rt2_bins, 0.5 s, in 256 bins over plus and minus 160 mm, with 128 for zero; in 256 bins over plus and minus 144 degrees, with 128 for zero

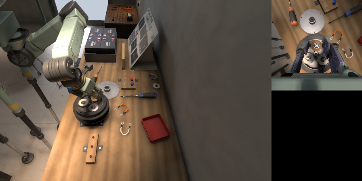R 580 -298 131, 27 39 -88, 83 -56 0, 46. Camera 649 -766 636, 18 66 -73, 98 -19 7

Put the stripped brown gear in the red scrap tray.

0 127 128 125 129 127 128 158
